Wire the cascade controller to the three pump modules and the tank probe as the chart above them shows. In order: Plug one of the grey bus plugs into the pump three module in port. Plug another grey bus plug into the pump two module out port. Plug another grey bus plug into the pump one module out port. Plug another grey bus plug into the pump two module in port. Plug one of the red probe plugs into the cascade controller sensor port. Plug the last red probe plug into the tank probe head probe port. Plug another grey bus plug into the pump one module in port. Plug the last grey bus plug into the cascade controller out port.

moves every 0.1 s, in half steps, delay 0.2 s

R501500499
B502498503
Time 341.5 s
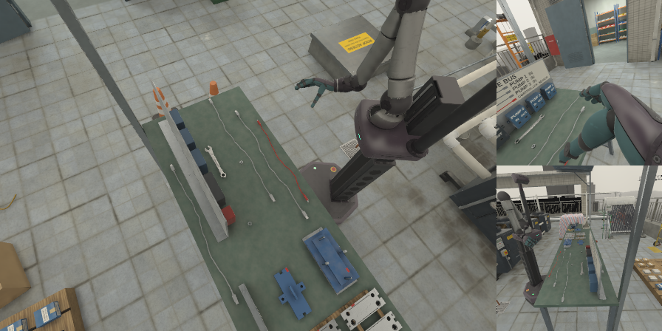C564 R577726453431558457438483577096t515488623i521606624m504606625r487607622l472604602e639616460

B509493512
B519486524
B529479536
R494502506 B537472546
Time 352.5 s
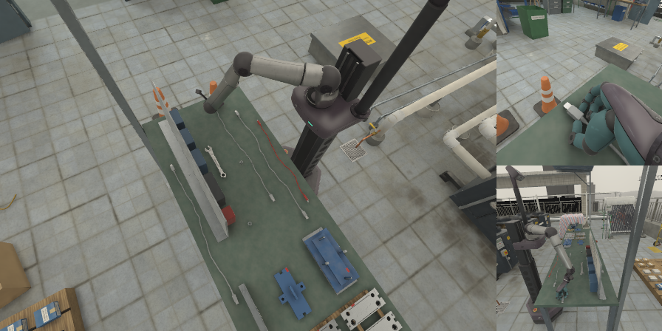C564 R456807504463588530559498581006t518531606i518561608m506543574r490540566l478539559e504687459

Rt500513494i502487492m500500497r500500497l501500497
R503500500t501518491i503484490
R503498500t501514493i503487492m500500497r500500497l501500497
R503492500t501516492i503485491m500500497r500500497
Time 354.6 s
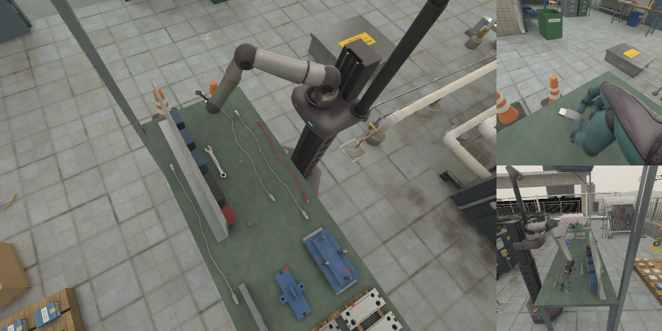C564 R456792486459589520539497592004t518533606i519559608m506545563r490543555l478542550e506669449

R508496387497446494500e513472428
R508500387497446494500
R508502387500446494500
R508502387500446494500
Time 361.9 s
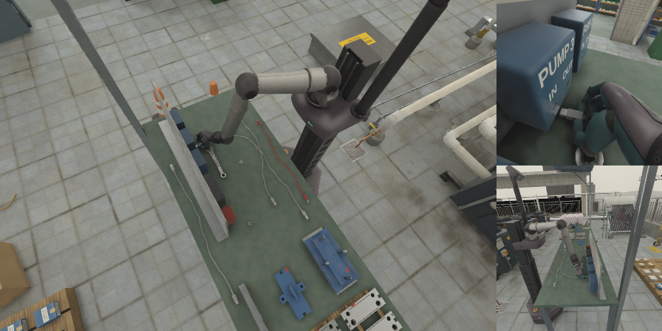C564 R445807429457588479452498588003t518534605i521560607m506544571r490540563l479539557e507679423

R518476510m500500497r500500497l500500498
R516464510m500500497r500500497l500500498
R513458507
R508466506t501508496m500500497r500501498l500501498
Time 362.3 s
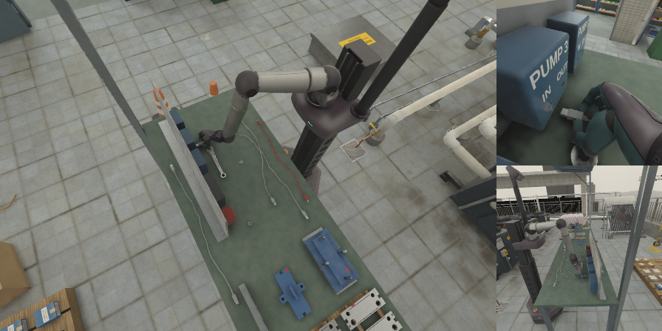C564 R447804430457588479452498588003t518534606i518560608m506544567r490540559l479540554e507676423

hold
hold
Rm500501498r499501499l500501499
hold
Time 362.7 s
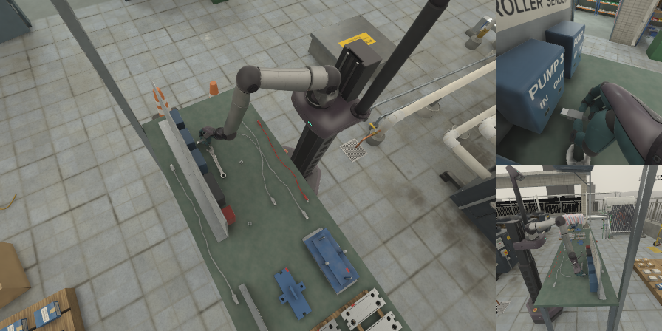C564 R448800431457588479452498588003t518534606i518560608m507544564r490541557l479541552e508672424

hold
Rr500501499
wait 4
R504488490500502503500
R506480480499504504500
R508474472499504507500
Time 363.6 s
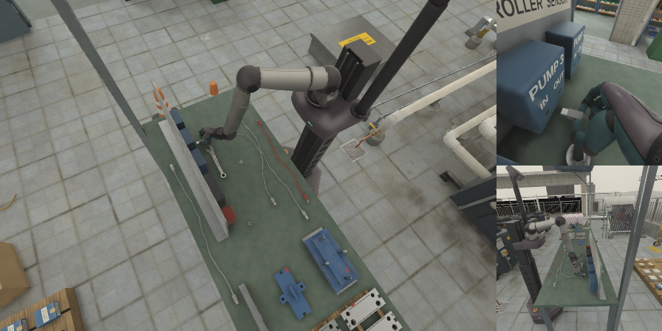C564 R448800431456587479452497588004t518534606i518560608m507545563r490542556l478541551e508672424

R507476473497504506500
R507482482497502506500
hold
hold
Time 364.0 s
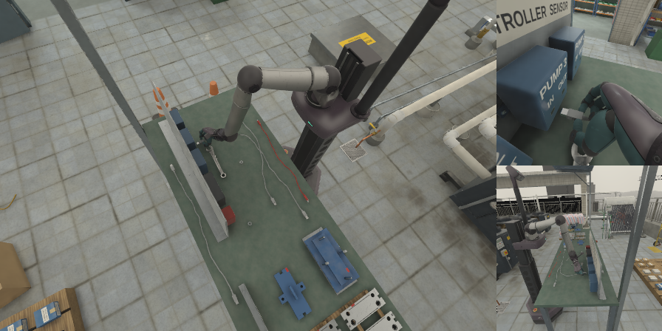C564 R449796427453586479454497589004t518534606i518560608m507545563r490542556l478541551e510669421

hold
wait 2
R499498499
R494498497
R493498496
